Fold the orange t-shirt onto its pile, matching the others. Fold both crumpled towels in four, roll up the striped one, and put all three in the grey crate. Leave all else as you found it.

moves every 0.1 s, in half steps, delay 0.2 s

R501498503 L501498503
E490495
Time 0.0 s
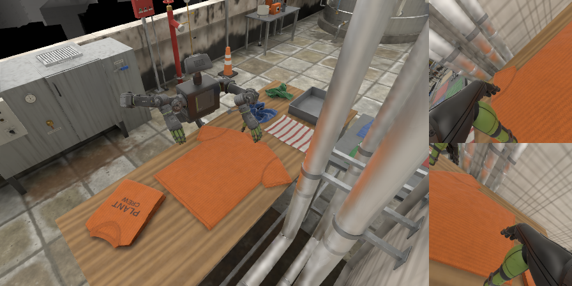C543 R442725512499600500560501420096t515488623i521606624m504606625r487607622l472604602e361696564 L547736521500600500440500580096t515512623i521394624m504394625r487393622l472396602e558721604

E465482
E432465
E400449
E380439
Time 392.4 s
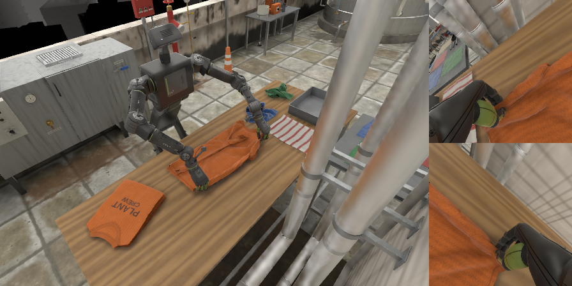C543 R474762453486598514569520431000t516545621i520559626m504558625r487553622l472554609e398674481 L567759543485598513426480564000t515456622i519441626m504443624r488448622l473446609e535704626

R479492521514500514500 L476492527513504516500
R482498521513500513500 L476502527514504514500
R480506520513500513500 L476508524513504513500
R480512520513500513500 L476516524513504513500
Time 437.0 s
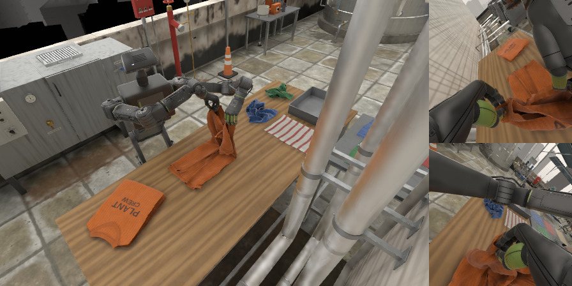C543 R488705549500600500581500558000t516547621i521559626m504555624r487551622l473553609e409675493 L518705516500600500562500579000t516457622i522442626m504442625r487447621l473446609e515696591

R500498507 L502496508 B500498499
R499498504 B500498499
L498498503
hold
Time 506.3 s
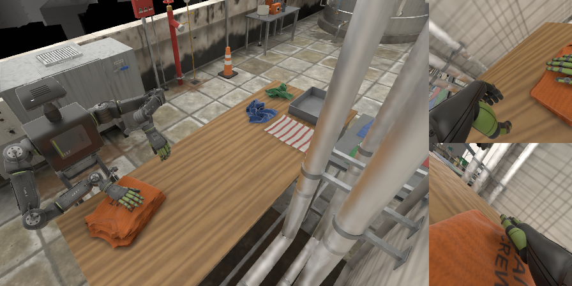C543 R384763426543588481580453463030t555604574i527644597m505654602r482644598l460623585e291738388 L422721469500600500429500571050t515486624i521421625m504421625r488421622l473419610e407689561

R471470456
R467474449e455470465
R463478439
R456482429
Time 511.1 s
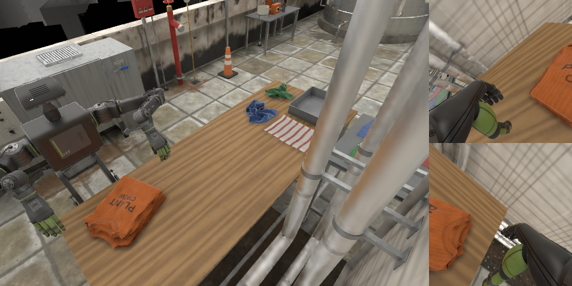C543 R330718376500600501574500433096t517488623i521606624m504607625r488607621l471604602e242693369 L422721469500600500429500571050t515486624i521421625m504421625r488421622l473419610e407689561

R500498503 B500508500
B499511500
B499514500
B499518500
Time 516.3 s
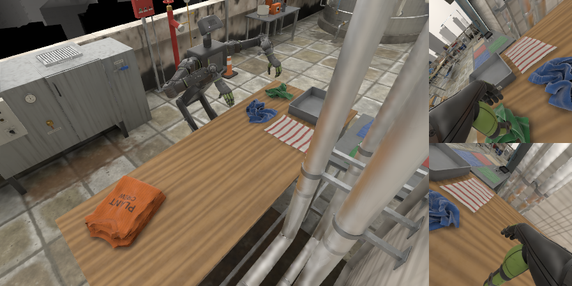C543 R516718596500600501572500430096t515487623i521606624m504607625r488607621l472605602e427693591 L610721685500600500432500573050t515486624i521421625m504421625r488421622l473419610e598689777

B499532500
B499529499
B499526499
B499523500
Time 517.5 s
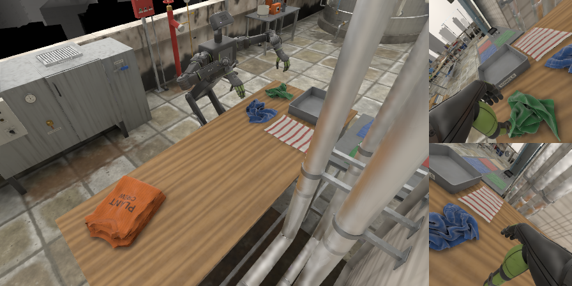C543 R533718615500600501572500430096t515487623i521606624m504607625r488607621l472605602e445693611 L628721704500600500432500573050t515486624i521421625m504421625r488421622l473419610e616689797

hold
hold
hold
hold
hold
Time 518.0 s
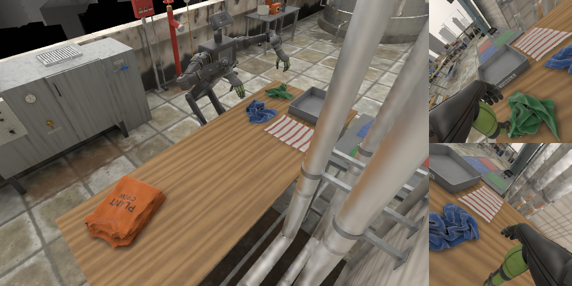C543 R533718615500600501572500430096t515487623i521606624m504607625r488607621l472605602e445693611 L628721704500600500432500573050t515486624i521421625m504421625r488421622l473419610e616689797

R506510506496502496500t500504501i500495501m500496500r500495500l500497502
R515526510492506494500t500512501i500483501m500487500r500487500l501491505
R524542516486508491500t500512501i500484501m500487500r500487500
R531554520482510487500t500513500i500487500m500487500r500487500l501491504
R535560522480510486500t500512500i500487500m500488500r500487500l500491503
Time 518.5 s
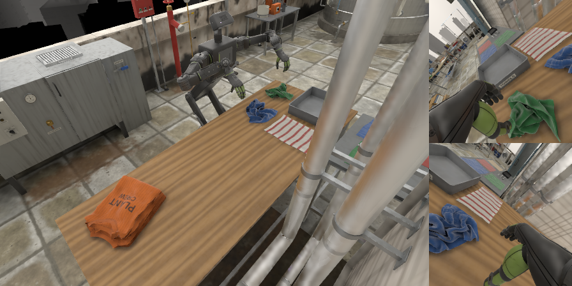C543 R535722616504600496569495428085t515496624i521594625m504598625r488598621l472599605e447696610 L628721704500600500432500573050t515486624i521421625m504421625r488421622l473419610e616689797

R535560522480510486500t500513500i500488500m500488500r500487500l500490502
R535558522480512486500t500513500i500495500m500488500r500489500l500487501
R535558522480512486500i500496500m500495500r500495500l500494500
R535560522480510486500t500503500m500495500r500496500l500496500
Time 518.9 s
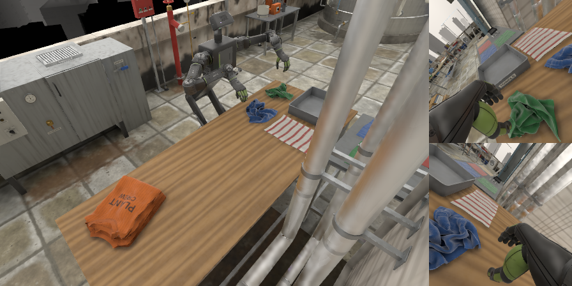C543 R543734620512598484563480425057t515509624i521579625m504584625r488583621l473588609e454702609 L628721704500600500432500573050t515486624i521421625m504421625r488421622l473419610e616689797

R534558520480510486500t500502500i500497500m500496500l500496500e555550510
R527544519485508487500t500503500m500499500
R518530513487506490500t501513498i500493499m500497499
R508516506t500503500i500498500m500499500
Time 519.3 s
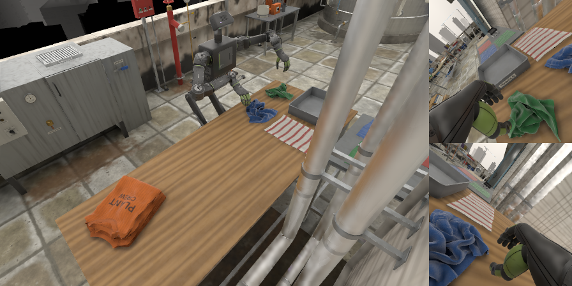C543 R551747624521593469554463424043t515517624i521575625m504576625r488576621l472579609e466714611 L628721704500600500432500573050t515486624i521421625m504421625r488421622l473419610e616689797

R501504501t499497500i500501500
Rt499494501
hold
hold
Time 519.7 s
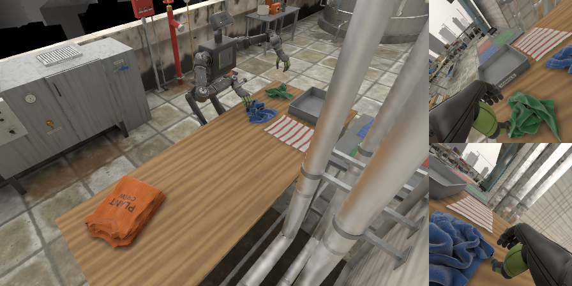C543 R554751625524590464550457425036t515522624i521572625m504574625r488576621l472577609e471719612 L628721704500600500432500573050t515486624i521421625m504421625r488421622l473419610e616689797

hold
hold
R496496499
hold
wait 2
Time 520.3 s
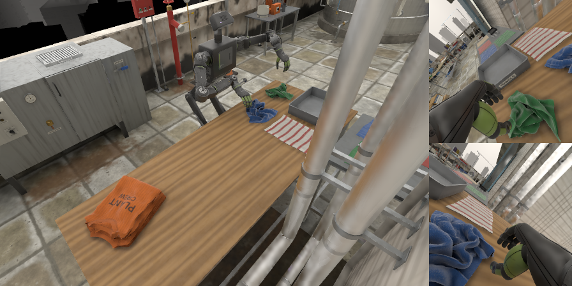C543 R554751625524590464550457425040t515519624i521574625m504574625r488576621l472577609e470718612 L628721704500600500432500573050t515486624i521421625m504421625r488421622l473419610e616689797

R503498480503504500500r500499500
R507498459507508501500t500502500r500498500l500499500
R513498439508514503500t501506499i500498500m500499500
R516500428510518504500t500502500m500498500r500498500l500498500e507484496
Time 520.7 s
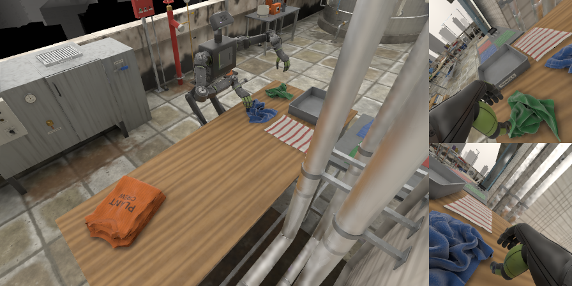C543 R555751621522591465548459422040t515520625i521574625m504574625r488575621l472577609e470717612 L628721704500600500432500573050t515486624i521421625m504421625r488421622l473419610e616689797

R518500429513518504500t500505499i500498500e510484496
R518500435516518504500t500499500m500498500r500498500l500498500e514488497
R516500445513520504500t500504499i500498500m500499500e521492499
R513502453513520504500t500499500m500498500r500498500l500498500
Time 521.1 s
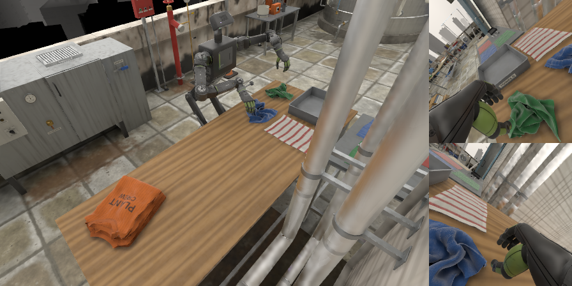C543 R559752606514595472538469413033t515524624i521572625m504572625r488573621l472574609e471714611 L628721704500600500432500573050t515486624i521421625m504421625r488421622l473419610e616689797

R510504462513518504500t500504500i500498500m500499500
R507506470513518504500t500499501m500498500r499498500l500498500
R504508479513520504500t500505500i500497500
R504508487513520504500t500499500i500499500m500498500r500499500
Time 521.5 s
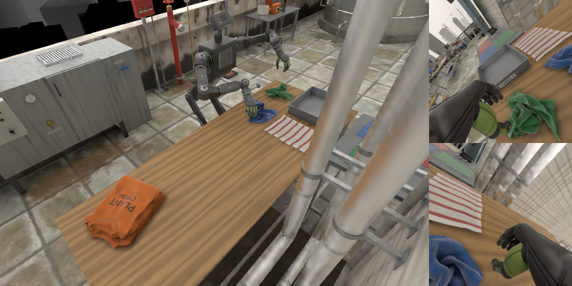C543 R562753598508597479528478407030t515526624i521570625m504571625r488571621l472573609e476714611 L628721704500600500432500573050t515486624i521421625m504421625r488421622l473419610e616689797

R501514496513522504500t500504499i500498500m500499500l500499500
R500520503514524503500t500499500i500501500m500501500r500499500l500499500
R500530508514526500500t500503500i500499500m500499500
R498536513514526500500t500497500i500501500m500501500r500499500l500499500
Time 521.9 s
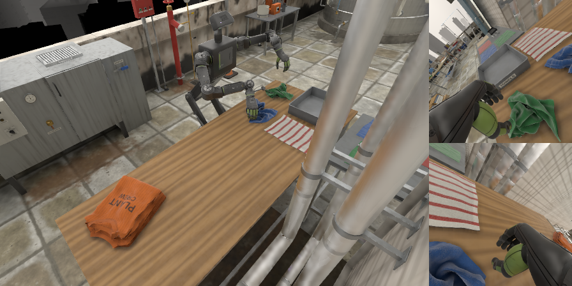C543 R563757596501600490510490401026t515528624i521568625m504569625r488569621l472571609e483716613 L628721704500600500432500573050t515486624i521421625m504421625r488421622l473419610e616689797

R498532516511520500500t500503500i500498500m500499500
R498524513508514500500t500509498i500495499m500497499
R496510507t501515496i500492498m500496499
R497502503t500495501i500501501m500499501
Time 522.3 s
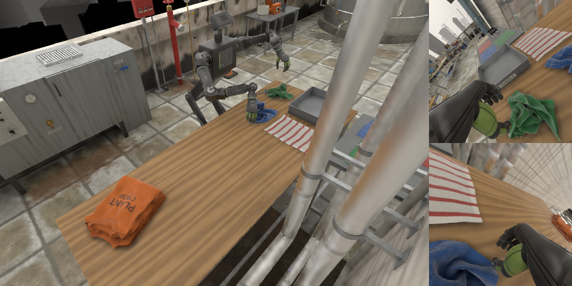C543 R563764599500600499495499400021t515531623i521566625m504568625r488568621l472570609e487720616 L628721704500600500432500573050t515486624i521421625m504421625r488421622l473419610e616689797

R499498501500500500500m500501501
hold
hold
R497502500
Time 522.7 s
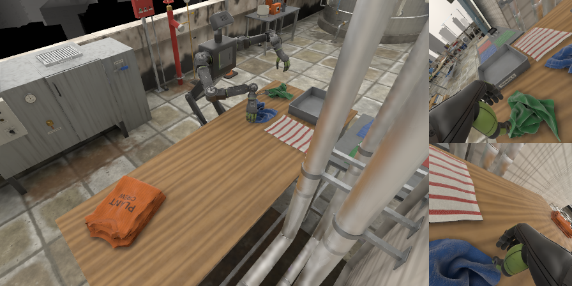C543 R563764599500600500494500400024t515528624i521566626m504567625r488568621l472570609e488720616 L628721704500600500432500573050t515486624i521421625m504421625r488421622l473419610e616689797

R497508500
R499514501e500500500
R499514504
R497512506
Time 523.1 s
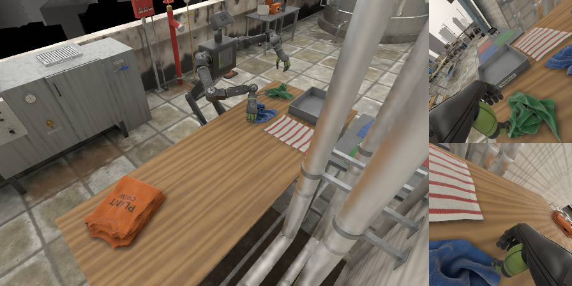C543 R563766599500600500494500400026t515526624i521567626m504567625r488568621l472570609e488720616 L628721704500600500432500573050t515486624i521421625m504421625r488421622l473419610e616689797

R497514508
R500512511
R500508511
R498504513
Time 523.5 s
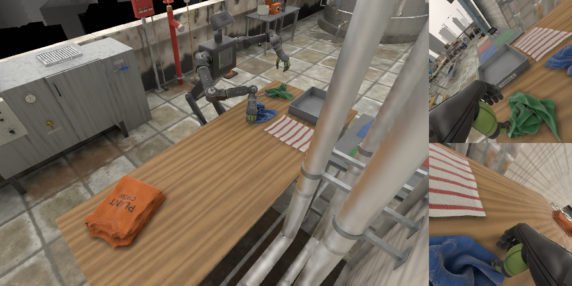C543 R563769601500600500494500400026t515526624i521567626m504567625r488568621l472570609e488721617 L628721704500600500432500573050t515486624i521421625m504421625r488421622l473419610e616689797

R498502510
R497502506
R497500503
hold
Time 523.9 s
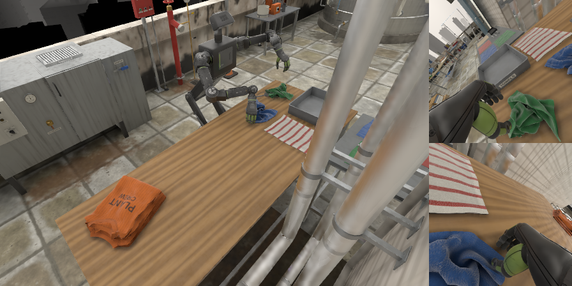C543 R563770603500600500494500400026t515526624i521567626m504567625r488568621l472570609e488722617 L628721704500600500432500573050t515486624i521421625m504421625r488421622l473419610e616689797

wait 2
R497506500
R497512500
hold
R497504500
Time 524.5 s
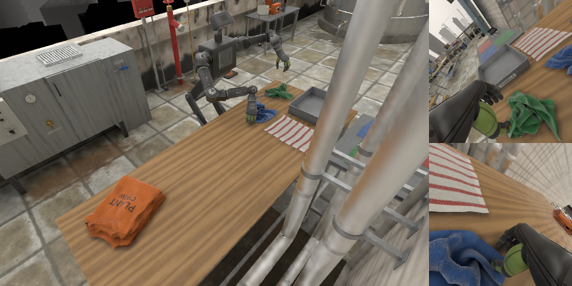C543 R563772603500600500494500400026t515526624i521567626m504567625r488568621l472570609e488723618 L628721704500600500432500573050t515486624i521421625m504421625r488421622l473419610e616689797

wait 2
Rt500503500i500497499m500499500r500492500l500493500
Rt501509498i500494498m500498499
Rt500504500i500497500m500499500
Rt501512497i500494499m500497499l501498500
